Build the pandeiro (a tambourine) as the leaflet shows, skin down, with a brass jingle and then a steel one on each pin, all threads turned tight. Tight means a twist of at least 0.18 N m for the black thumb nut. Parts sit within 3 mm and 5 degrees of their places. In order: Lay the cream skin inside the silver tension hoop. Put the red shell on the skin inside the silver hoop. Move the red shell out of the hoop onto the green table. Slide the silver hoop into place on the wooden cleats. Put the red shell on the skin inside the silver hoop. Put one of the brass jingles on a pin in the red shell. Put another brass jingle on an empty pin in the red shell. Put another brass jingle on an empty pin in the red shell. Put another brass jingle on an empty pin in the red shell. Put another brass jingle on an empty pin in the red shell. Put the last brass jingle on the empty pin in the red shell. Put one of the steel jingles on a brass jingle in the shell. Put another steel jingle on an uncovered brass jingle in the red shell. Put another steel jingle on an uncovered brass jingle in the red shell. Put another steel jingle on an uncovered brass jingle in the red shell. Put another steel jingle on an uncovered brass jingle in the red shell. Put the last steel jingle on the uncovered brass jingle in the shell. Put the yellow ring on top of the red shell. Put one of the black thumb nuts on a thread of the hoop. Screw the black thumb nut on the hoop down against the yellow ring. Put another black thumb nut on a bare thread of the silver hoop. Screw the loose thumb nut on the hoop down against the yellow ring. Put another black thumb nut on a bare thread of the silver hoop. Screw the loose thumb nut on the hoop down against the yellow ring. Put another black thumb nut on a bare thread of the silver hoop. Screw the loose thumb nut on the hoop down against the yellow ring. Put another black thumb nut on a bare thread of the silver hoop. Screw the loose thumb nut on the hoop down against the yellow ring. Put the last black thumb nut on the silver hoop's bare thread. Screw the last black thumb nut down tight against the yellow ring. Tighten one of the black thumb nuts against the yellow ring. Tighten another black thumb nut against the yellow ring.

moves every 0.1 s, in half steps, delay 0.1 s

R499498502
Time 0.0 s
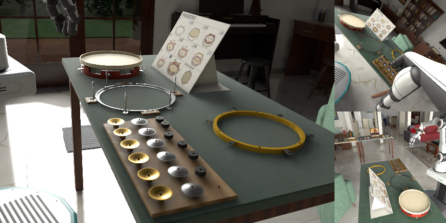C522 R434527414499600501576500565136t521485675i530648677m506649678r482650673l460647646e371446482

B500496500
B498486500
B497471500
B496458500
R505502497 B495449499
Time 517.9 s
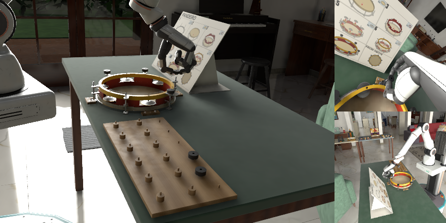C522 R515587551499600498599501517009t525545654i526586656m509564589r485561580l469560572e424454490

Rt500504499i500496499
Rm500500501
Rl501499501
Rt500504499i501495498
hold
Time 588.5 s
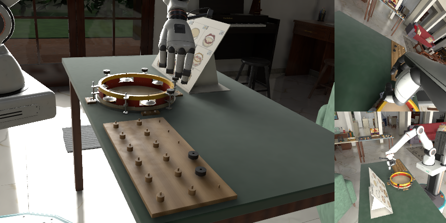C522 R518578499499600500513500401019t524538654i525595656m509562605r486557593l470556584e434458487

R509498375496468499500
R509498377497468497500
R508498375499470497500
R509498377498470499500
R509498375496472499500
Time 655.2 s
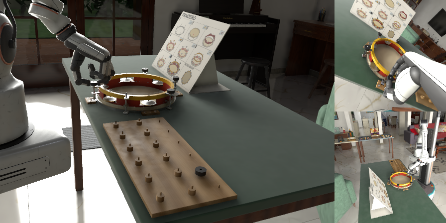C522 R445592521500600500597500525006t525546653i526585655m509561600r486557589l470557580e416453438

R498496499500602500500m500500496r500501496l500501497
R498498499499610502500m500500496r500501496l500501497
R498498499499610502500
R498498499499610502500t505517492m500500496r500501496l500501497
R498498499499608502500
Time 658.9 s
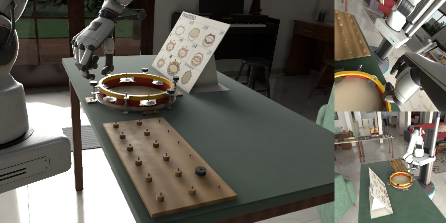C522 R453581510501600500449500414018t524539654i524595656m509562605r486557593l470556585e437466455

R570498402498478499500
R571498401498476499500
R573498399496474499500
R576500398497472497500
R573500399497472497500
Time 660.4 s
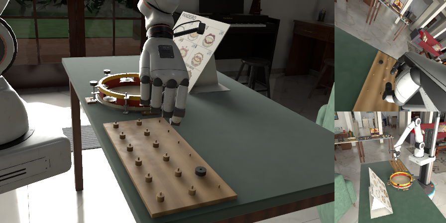C522 R513581429499600501524501403018t524538654i524595656m509562605r486557593l470556585e440446413

R566510409497482497500
R558530422497486497500
R543548442497490497500
R526556464
R512554483
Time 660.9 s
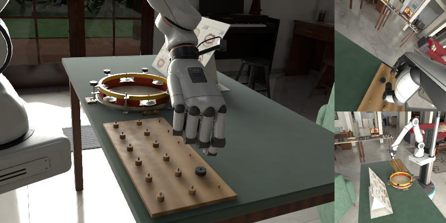C522 R526590411498600501535501406018t524539654i524595656m509562605r486557593l470556585e448448411

R504544495
R501530498
R500512500
hold
hold
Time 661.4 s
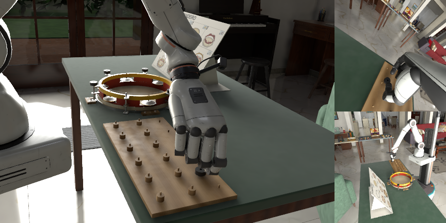C522 R527597410499600500535500406018t524539654i524595656m509562605r486557593l470556585e453451413

hold
hold
hold
R498500499
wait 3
R498506499
R498514499500498500500
R498522499
R500524500
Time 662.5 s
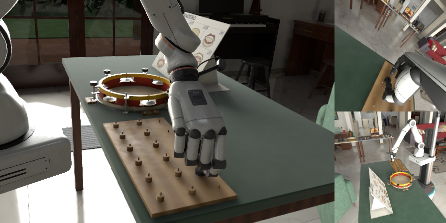C522 R526599410499600500536500407018t524539654i524595656m509562605r486557593l470556585e455452414

R500520500
R498514499
hold
hold
R500500500500498500500
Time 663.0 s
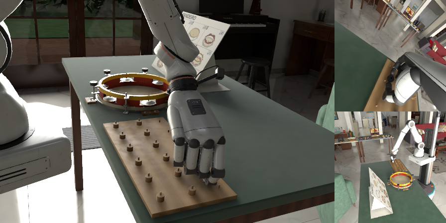C522 R526603410499600500536500407018t524539654i524595656m509562605r486557593l470556585e457453415

hold
Rt500502501i500498501
Rt500505501i500496501
Ri500496500
Ri501495500
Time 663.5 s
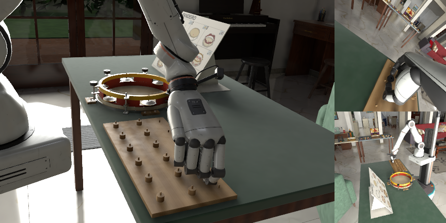C522 R527603410499600499536500407014t524542655i524593657m509562605r486557593l470556585e457453415

Rt500502499i501495500
hold
Rt500498499i499500500
Rt500501499i500498499m500500499r500500499l500500499
Rt501505498i501495498m500500496r500500496l500500496
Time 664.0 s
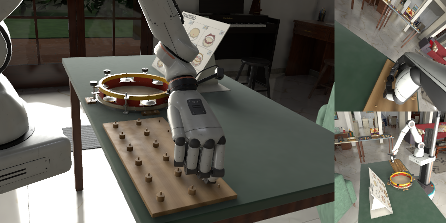C522 R526603410499600499536500407011t524543654i525588656m509562605r486557593l470556585e457453415

Rt501508497i501492497m500500495l501500496
R499496497m500500495r500500496l501501496
R499480497t500505499i500494499m500500495r500500496l501501496
R498462499t500503500i500497500m500500496r500500496
R497438501m500500496r500501496l500501497
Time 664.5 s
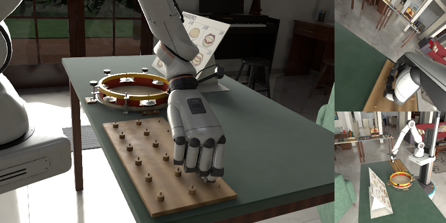C522 R526601410499600500536500407008t525544654i525586656m509562598r486557587l470557579e454452414

R495420509i501496498m500500496r500501496l500501497
R479414533m500500496r500501496l500501497
R463424560t500505498i501495497m500501496r499501496l500501497
R449454583t500506498i501494497m500501497l500501497
R442482599500498500500m500501497r499502498
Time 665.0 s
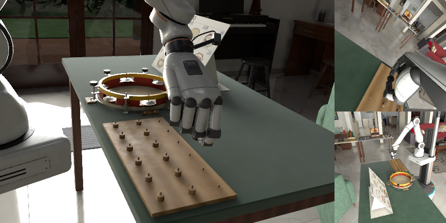C522 R521581420500600499536499407009t524544654i525586656m509562591r486558581l469558574e439446410

R438496606499486502500t501507497i501493497m500501498
R435500608501468503500t501508497i501492497m500501499r500502499l500501499
R441502595503450503500r500502499
R446500586503436503500t501509497i502491496
R453500578501430503500
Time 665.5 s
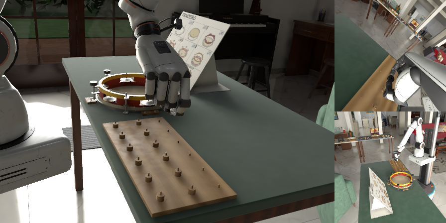C522 R505580447501600498561498421009t525545654i525586656m509564589r486561579l469560572e431445413

R457500572501428503500
R458500569503428503500
R458500567503428503500
R458500567504428501500
R458498567504430501500
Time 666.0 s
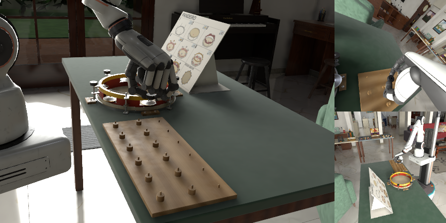C522 R493580467501600498597499477009t525545654i526586656m509564589r486561579l469560572e424443406

R457498570503428503500
R457500572503430503500
R453502576504432501500
R452504575504438501500
R458512567502454501500
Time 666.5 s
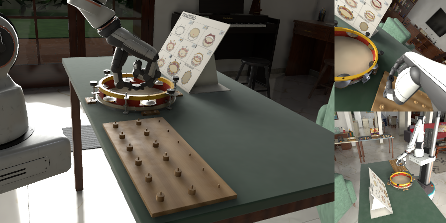C522 R481580487501600498591500541009t525545654i526586656m509564589r486561579l469560572e422443404

R469520553502470501500
R479526535503484503500
R488526517
R494516505
Rt501508498i501493497
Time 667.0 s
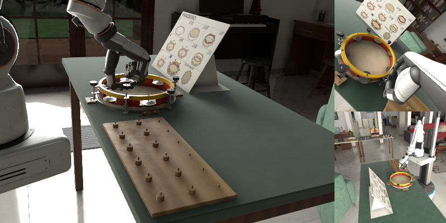C522 R475586498500600499582501558009t525545654i526586656m509564589r486561579l469560572e425444412

Rt500505499i500496499
Rt500504499
R500500500
R502502501m500500501r500500501l501499501
R501506503
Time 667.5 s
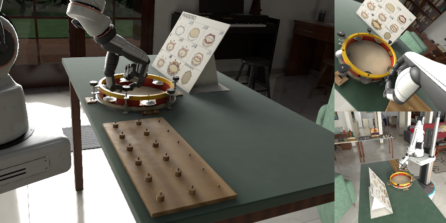C522 R475587498500600499582500558009t525544655i525586657m509564589r486561579l469560572e425444413

R502508501
R500508500
R501506498
R501508498
R501508498
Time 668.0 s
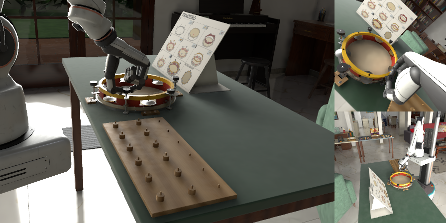C522 R475589499500600499582500558009t525544655i525586657m509564590r486561580l469559573e426445415

R501508498
R501508498
R499508497
hold
hold
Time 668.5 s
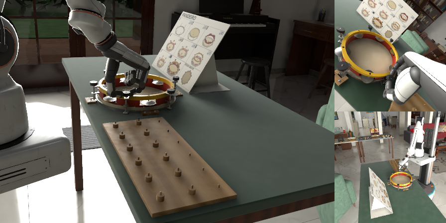C522 R475591498500600499582500558009t525544655i525586657m509564590r486561580l469559573e427445417

R501502498500508500500t500506498i501494498
R501500498500522500500t500507497i501493497m500500499r499500499
R500500500500552500500t501508497l500500499
R501500498500582500500t501509496i501492496
R497500497500596500500t501510496
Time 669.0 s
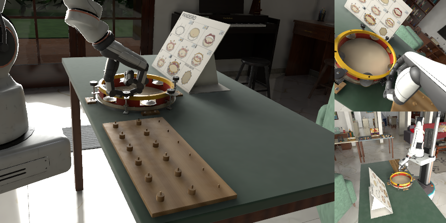C522 R475591499500600500595500532009t524544655i525585656m509564589r485561580l469559573e426447423

R494500498498596499500
R494500498497598501500
R496500499497598501500
R496500499497596501500
R496500501499596502500
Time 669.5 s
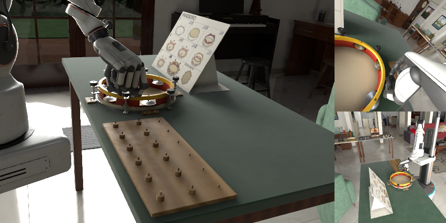C522 R475591498502600500582499443009t524545654i525586656m509564589r485561580l468559572e429456443

R496500501499596502500
R497500501499596504500
R497500501501596503500
R497500501501596503500
R497500503501596503500
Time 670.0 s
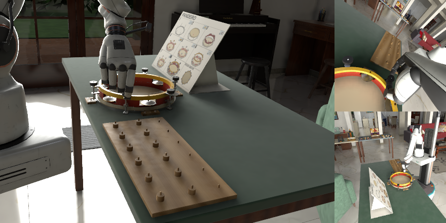C522 R474591498502600499504499400008t525546654i525587656m509564589r485561580l468559572e440467454

R499500504501596503500
R499500504501596503500
R499498504501590503500
R499498502504556501500
hold
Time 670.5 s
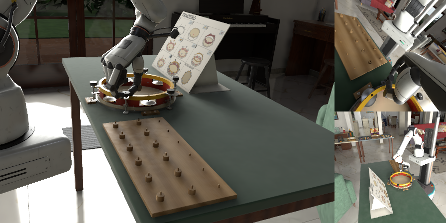C522 R474592499500600498427499431008t526546654i525587656m509564589r485561580l468559572e451470452

R497498501502502501500
hold
hold
R499498497500500500500
hold
hold
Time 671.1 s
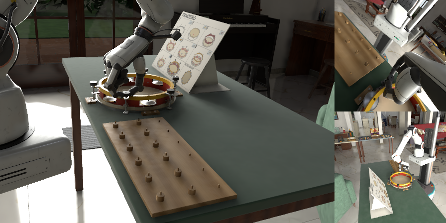C522 R474592499500600498425499434008t525545654i525586656m509564589r485561580l468559572e452470452

hold
R499498497
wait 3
Rt499508498
R498498499502496501500t500504499i501496499
R497500501502488501500t500500499i500500501
R497500501501474498500t500499500i500501500r501500500l499500500
R498500499501460498500t500498500i500502500
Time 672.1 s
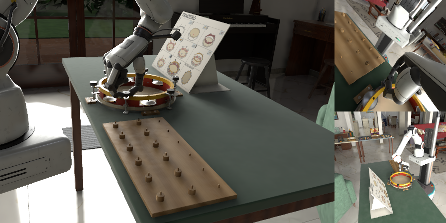C522 R474592499500600499432499427010t526544654i525587657m509564589r485561580l468559572e450470453

R499500497500432500500t500498500i500502499
R501500496500406500500t500497500i500502500
R499498496501396498500t500499500r499500500l501500500
R500496494501394498500
R502496494499392497500
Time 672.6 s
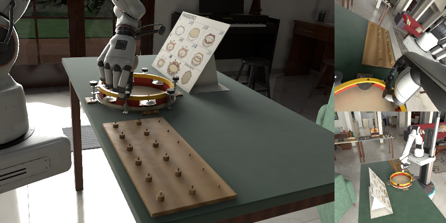C522 R474592499499600500508500400014t526542654i525590656m509564589r486561580l468559572e438465453

R503496497499392497500t499500500i499501500m500499505r500498503l501500502
R503496497499394497500m500498510r500499505l502497507
R501496496501392498500m500497511r500499505l501498505
R501498496501394498500i500501500m499500509r500498509l502496505
R503496499501394498500m499501506l502498504
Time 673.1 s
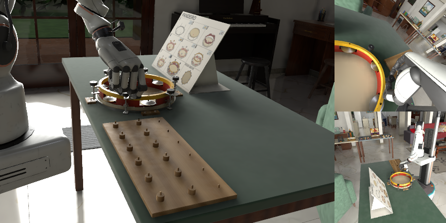C522 R475592498500600499589500454013t525542654i524591656m509561601r486558586l469556578e428453439

R503496499501392498500m500500503r500499507l502498504
R503496499503396499500m500500503r500500503
R501498498503404499500r500500502l500501502
R499498497503416499500
R499498496502434501500t499501500l500501501
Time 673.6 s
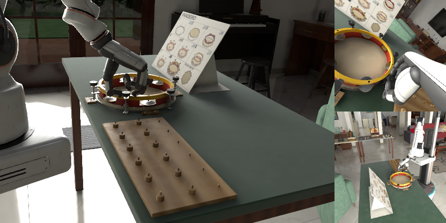C522 R476592499501600499589500545014t525541654i525592657m509561605r486557593l470555583e427446420

R498498493502466501500l500501501
hold
hold
hold
Rt500504500i500495500l501500501
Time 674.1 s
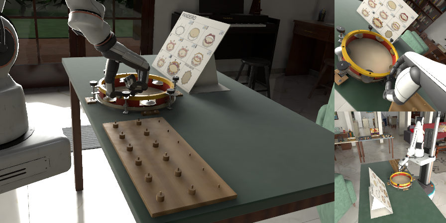C522 R475592498500600500581500558013t524542654i525592657m509561605r486557593l469556584e427445417

hold
Rt500499500i500495500
Ri501495500
Rt501501499i501497499l500500499
Rt501506498i501495497m500500496r500500496l500500497
Rt501507498i501495497l501500496
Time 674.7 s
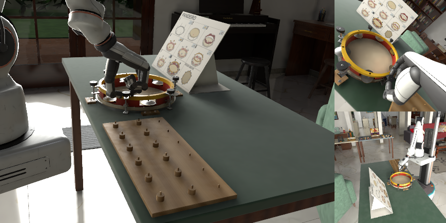C522 R475592498500600500582500558010t524542654i525587657m509561605r486557593l470556584e427445417

Rt500503499i500497498m500500495r500500496l501501496
R500498500500516500500t500504499i500496498m500500495r500500496l501501496
R500496500500548500500i500496499r500500496
R501496498500570500500m500500496r500501496l501501497
R499498497500586500500t501506498i501495498m500500496r500501496l500501497
